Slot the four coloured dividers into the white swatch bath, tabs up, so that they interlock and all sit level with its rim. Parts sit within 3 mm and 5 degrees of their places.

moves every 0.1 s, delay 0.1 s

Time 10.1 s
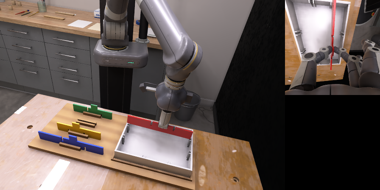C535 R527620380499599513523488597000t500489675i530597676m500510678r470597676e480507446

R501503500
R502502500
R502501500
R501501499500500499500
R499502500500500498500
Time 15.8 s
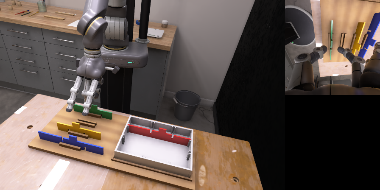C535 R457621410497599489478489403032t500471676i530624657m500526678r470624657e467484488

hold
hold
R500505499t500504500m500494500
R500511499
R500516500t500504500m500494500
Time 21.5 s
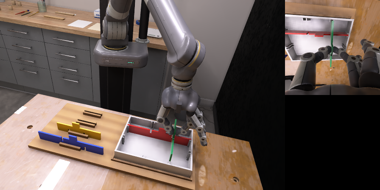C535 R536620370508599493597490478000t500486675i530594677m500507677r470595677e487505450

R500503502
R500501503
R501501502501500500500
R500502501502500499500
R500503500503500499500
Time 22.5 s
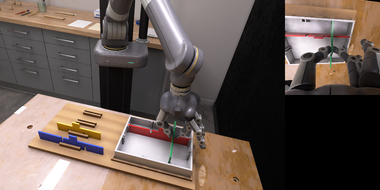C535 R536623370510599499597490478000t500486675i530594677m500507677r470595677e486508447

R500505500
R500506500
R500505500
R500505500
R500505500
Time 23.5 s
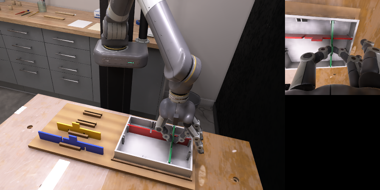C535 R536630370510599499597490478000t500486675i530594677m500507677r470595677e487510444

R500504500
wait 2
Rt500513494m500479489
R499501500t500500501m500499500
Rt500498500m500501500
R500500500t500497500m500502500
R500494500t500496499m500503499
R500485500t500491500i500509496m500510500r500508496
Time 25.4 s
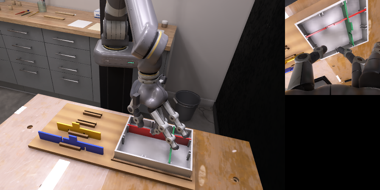C535 R508615368509599494574489434032t500471676i530624658m500526678r470623658e477499456

R439500499500531501500
R439500499500531501500
R439500499500531501500
R440500499500530500500
R445501499500528500500
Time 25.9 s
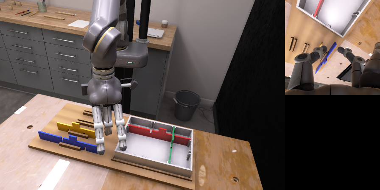C535 R470615367502599490517489402032t500471676i530625657m500526678r470624657e470496459

R450503499500525501500
R462506499500519501500
R473508499499514501500
R485509500499508501500
R494508500500503501500
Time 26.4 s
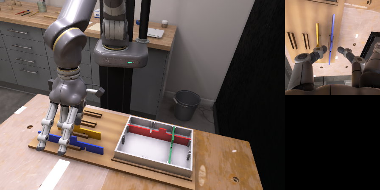C535 R449618365498599489480489403032t500471676i530625657m500526678r470624657e467498456

R498506500
R500504500
hold
R501501500
hold
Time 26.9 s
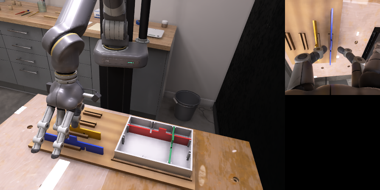C535 R447621366497599489477489403032t500471676i530625657m500526678r470624657e467499454

hold
R500505500t500504500m500496500
R500511500t500505500m500495500
R500516500t500505500m500495500
R500516500t500505500m500495500
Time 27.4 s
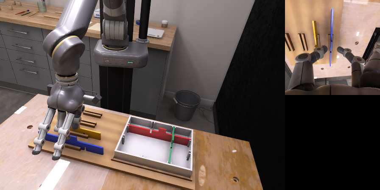C535 R447624365497599489478489403026t500474676i530625657m500523678r470624657e467501452

R499514500t500505500m500495500
R500511500t500505500m500495500
R500507500t500505500m500495500
R500504500t500505500m500495500
Rt500505500m500495500
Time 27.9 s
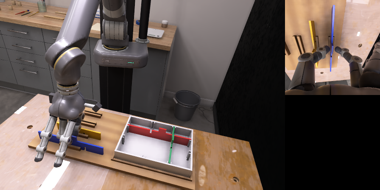C535 R447631365497599489478489403012t500481676i530625657m500516678r470624657e466503450

R500501500t500505500m500495500
Rt500505500m500495500
Rt500505500m500494500
Rt500504498i500499501m500493497
Rt500513493i500494505m500477488r500495504
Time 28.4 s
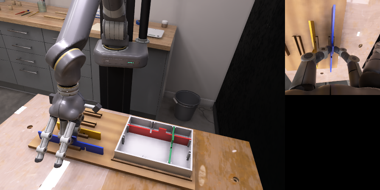C535 R447631365497599489478489403001t500486676i530625657m500511679r470624657e466503450

Rt500523487i500493506m500464477r500493506
Rt500526485i500493506m500461474r500492506
R500498500t500526486i500492506r500492506
R500492500t500525487i500492506r500492506
R500484500i500492506r500492505
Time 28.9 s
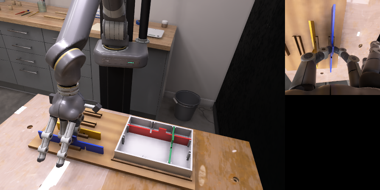C535 R447630365497599489478489403000t500488675i530614666m500509677r470614665e466502450

R500473500i500492505r500492505
R501465500i500492505r500492505
R505465500i500492505r500492505
R511470500i500492504r500492504
R521481499r500491504
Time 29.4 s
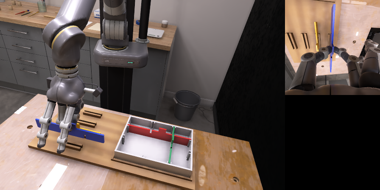C535 R450613366497599489478489403000t500488675i530602673m500509677r470601673e468497458

R531491499
R543497499i500496502m500461475r500496502
R551499499501500501500
R555500499
R556500498500500501500
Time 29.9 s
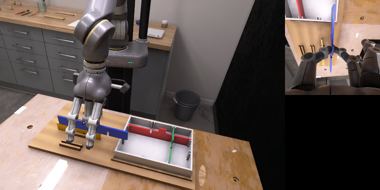C535 R471611366496599490478489403000t500488675i530596676m500509677r470595676e474496460

R557500498500500501500
R557500499
R557500499500499501500
R556500499
R552502499
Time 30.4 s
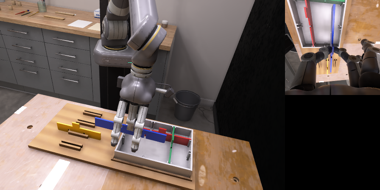C535 R505611365494599490478489403000t500488675i530595676m500509677r470595676e489499459

R546505499500500500500
R535508499
R525510499500500500500
R514511500
R505510500500500500500
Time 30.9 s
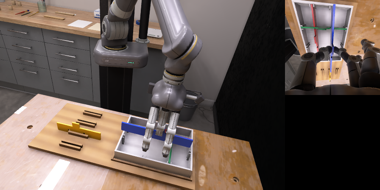C535 R522615365493599490478489403000t500488675i530595676m500509677r470595676e496503457

R501508500
R500505500
hold
hold
R500500500
hold
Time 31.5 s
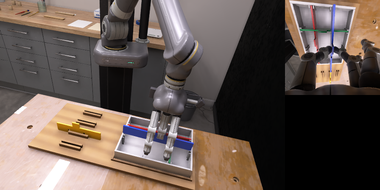C535 R523618365493599490478489403000t500488675i530595676m500509677r470595676e497505455

hold
R499500501499500501500
R499501501498500501500
R500502500498500501500
R500503500
R500504500
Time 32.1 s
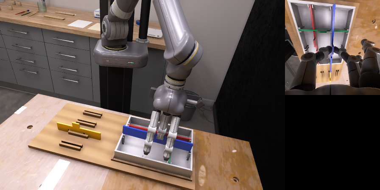C535 R523619366492599488478486403000t500488675i530595676m500509677r470595676e498504456

R500504500
R501504500
R501503500
R502502499
R502501499
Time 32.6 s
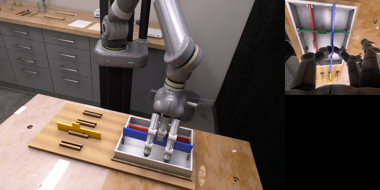C535 R523621365492599488478486403000t500488675i530595676m500509677r470595676e499505455

R501502500500500499500
R499502501499500498500
R499503501499500497500
R499503500
R500503500500500499500
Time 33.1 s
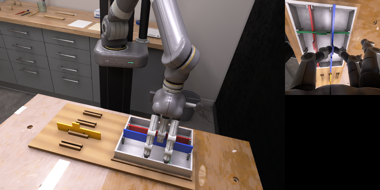C535 R523622366495599487478486403000t500488675i530595676m500509677r470595676e498505455

R500504500
R499505500
R499505500
R499506501
R499506501e504502500
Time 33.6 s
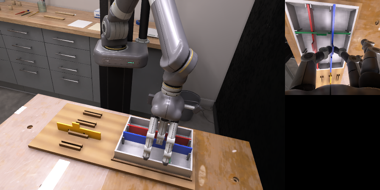C535 R523625366495599487478486403000t500488675i530595676m500509677r470595676e498506454

R500505500
R500505500
R500505500
R499505500
R500505500
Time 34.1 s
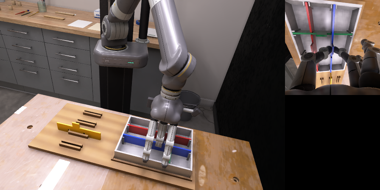C535 R523628366495599487478486403000t500488675i530595676m500509677r470595676e499507453

R500505500
R500505500
R500504500
hold
R500502501
hold
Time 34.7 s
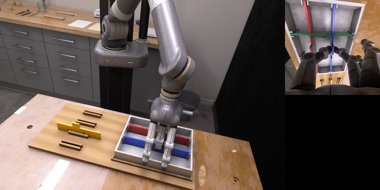C535 R523630366496599487478486403000t500488675i530595676m500509677r470595676e499508453

hold
Rt500513494m500478489
R500501500t500499500m500499500
Rt500498500m500501500
R499500500t500497500m500502500
R499494500t500497500m500503500
R499485500t500492500i500508496m500509499r500509496
R499475500t500485501i500517491m500515500r500519490
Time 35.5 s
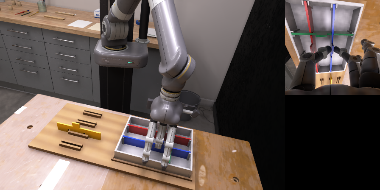C535 R523627365496599487478486403008t500483675i530597676m500514678r470596675e499506454

R496470501t500488501i500520487r500520488
R488473503i500519487r500516489
R477481505i500511492m500503500r500513490
R464491509i500509493
R453497511501500499500r500506495
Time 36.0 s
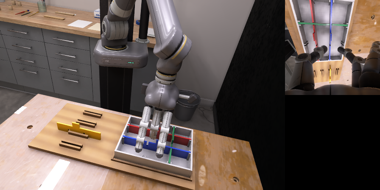C535 R513616368495599487478486403032t500471676i530621660m500527678r470622659e492499460

R445499512i500503497
R440500513
R438500515501500500500i500502498
R438500515i500504496
R437500514501500500500
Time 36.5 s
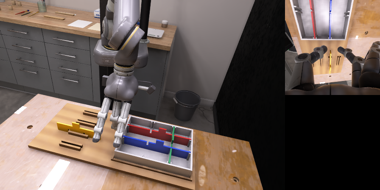C535 R480615374497599488478487403032t500471676i530622660m500527678r470624657e478493466

R438500514
R443501513
R450503511501500500500
R462506509
R472508507
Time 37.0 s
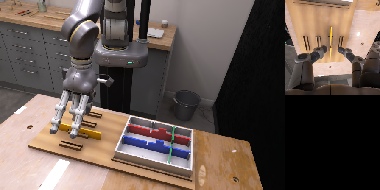C535 R451617380498599489478489403032t500471676i530622660m500527678r470624657e468492467

R484509504
R494508501
R499506500
R500504500
R500502500
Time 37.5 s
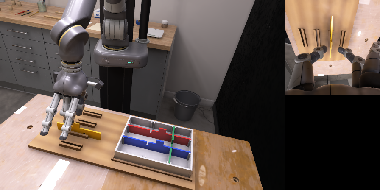C535 R447621381497599489478489403032t500471676i530622660m500527678r470624657e467493465

hold
hold
R500505500t500504500i500503497m500496500
R500511500t500505500m500495500
R500516500t500505500
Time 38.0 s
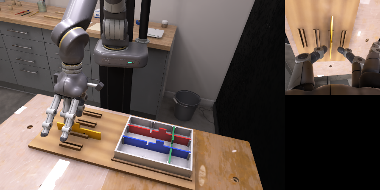C535 R447623381497599489478489403027t500474676i530621660m500524678r470624657e467493464

R500517500t500505500m500495500
R500514500t500505500m500495500
R500511500t500505500m500495500
R500508500t500505500m500495500
R500504500t500505500m500495500
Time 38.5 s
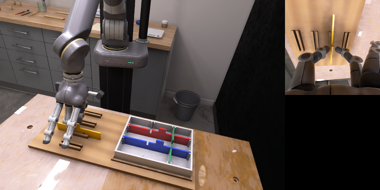C535 R447630381497599489478489403015t500480676i530621660m500518678r470624657e466496460

R500502500t500505500m500495500
Rt500505500m500495500
Rt500505500m500495500
Rt500505500m500495500
Rt500504498i500503497m500493497
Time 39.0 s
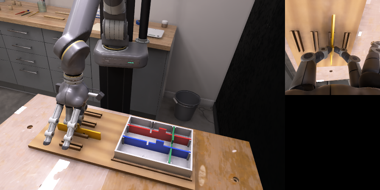C535 R447631381497599489478489403002t500486676i530621660m500512679r470624657e466496460

Rt500514493i500500499m500478488r500495505
Rt500523487i500497503m500465478r500493506
Rt500526485i500494505m500462475r500493506
R499498500i500494505m500462476r500492506
R499492500i500493505r500492506
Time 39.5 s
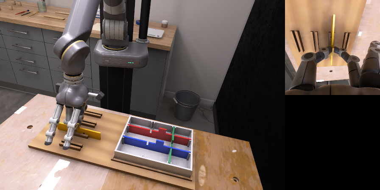C535 R447631381497599489478489403000t500488675i530615666m500510677r470617664e466496460

R500484500t500525487i500494504r500492506
R501474500i500496503r500492505
R501466500500501500500i500495503r500492505
R505465500500504499500
R512470499501508499500i500498501r500493504
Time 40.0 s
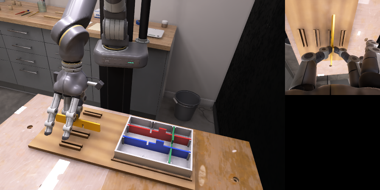C535 R448616381498599489475488404000t500488675i530606671m500510677r470605672e467491468

R523481497501515500500i500497501
R534491495500522500500
R544498494500527499500i500496502r500497501
R549500494500531499500i500494503
R552500493499534499500r500497501
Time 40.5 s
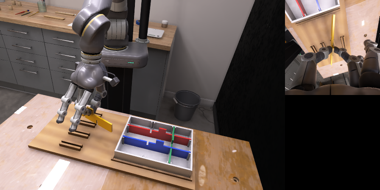C535 R467611379494599491436489424000t500488675i530601674m500510677r470598675e476491470

R553500493499535499500r500496501
R555500493499535499500i500497501
R557501493499537500500
R557501493499537500500i500497501
R554503493498535500500
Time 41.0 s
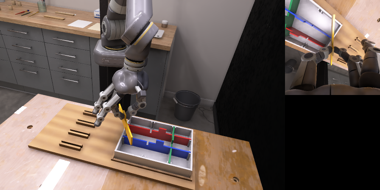C535 R495611376490599494404489476000t500488675i530596676m500510677r470594676e489495467

R546505494498530500500
R535508496499523499500
R523510497499516499500
R511511498499508500500
R505510499500503500500
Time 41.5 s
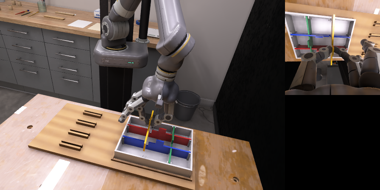C535 R515616374488599497403489522000t500488675i530594676m500510677r470594676e505503463

R501507500
R499504500
hold
R500500500
hold
hold
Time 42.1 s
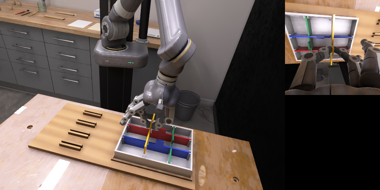C535 R515618374488599497403489523000t500488675i530594676m500510677r470594676e505504462

R500501500
R501503501499500500500
R501504501499500501500
R500504501
R500504501
R500504502
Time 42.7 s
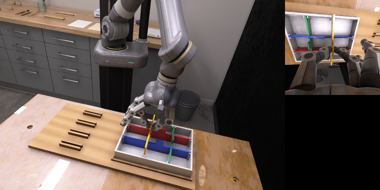C535 R516620374487599497403488523000t500488675i530594676m500510677r470594676e506504462

R501503502
R501502503
R500502502501500500500
R500502500502500499500
R500502499503500499500
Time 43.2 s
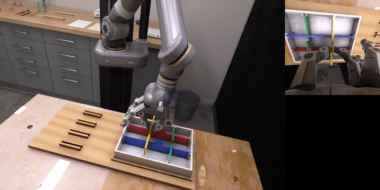C535 R516621375487599497403488522000t500488675i530594676m500510677r470594676e506505461

R499503498503500499500
R499503499503500499500
R500503499
R500504500
R500505500
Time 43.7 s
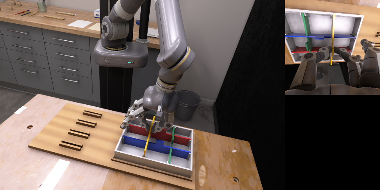C535 R516623375488599502403488522000t500488675i530594676m500510677r470594676e506507458

R499506499
R499506499
R500505500
R500505500
R500505500
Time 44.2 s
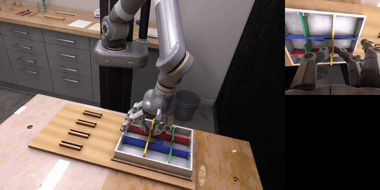C535 R516626375488599502403488522000t500488675i530594676m500510677r470594676e507508457

R500505500
R500505500
R500506500
R500506500
R500505500
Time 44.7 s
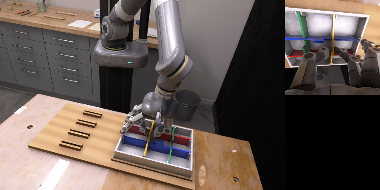C535 R516630374488599502403488522000t500488675i530594676m500510677r470594676e508509456

R500503500
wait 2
Rt500515493m500475488
R500500500t500503499m500495498
Rt500499500m500501500
R500500500t500498500m500502500
R500495501t500497500m500502500
R499487501t500493500i500506497m500505500r500506498
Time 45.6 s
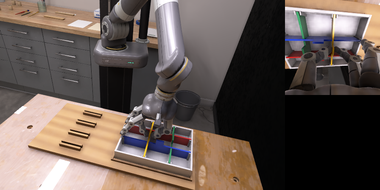C535 R516630374488599502403488522003t500486675i530594676m500513678r470594676e508509456

R499476500t500483500i500516491m500516500r500518491
R500467500t500477500i500517491m500522500r500520489
R500460501t500474500i500516490m500526500r500518489
R499457504t500481500i500514490m500518500r500514490
R497459507i500512491r500509492
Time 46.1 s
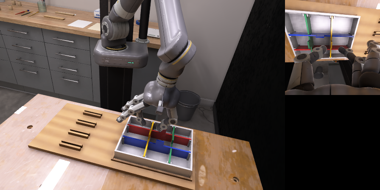C535 R516616375489599501403489522045t500466676i530611667m500533678r470614666e505504461

R496464511i500509493r500506495
R496474512r500504496
R496484511r500503497
R497492508i500501499r500504496
R499498505r500503497
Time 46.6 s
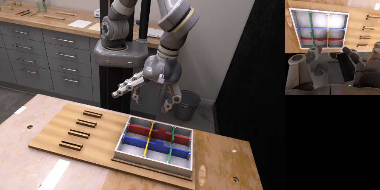C535 R513598381489599501403489522065t500455675i530624657m500543678r470621661e499496470

R499500503r500503497
Rr500503497
R500500500
Rr500503497
hold
Rr500503497
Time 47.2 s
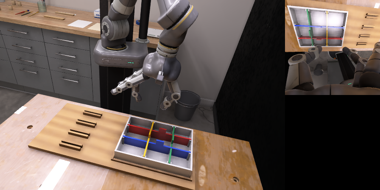C535 R513598382488599502403488522065t500455675i530625657m500543678r470618663e499496471

Rr500507494
hold
Rr500508493
Rr500503497
hold
hold
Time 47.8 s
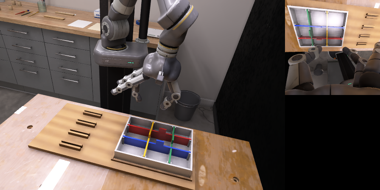C535 R513598382488599502403488522065t500455675i530625657m500543678r470625657e499496471

hold
hold
hold
hold
hold
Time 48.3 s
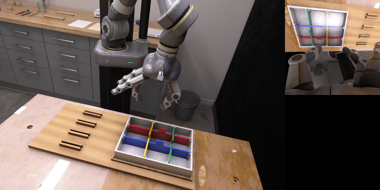C535 R513598382488599502403488522065t500455675i530625657m500543678r470625657e499496471

done
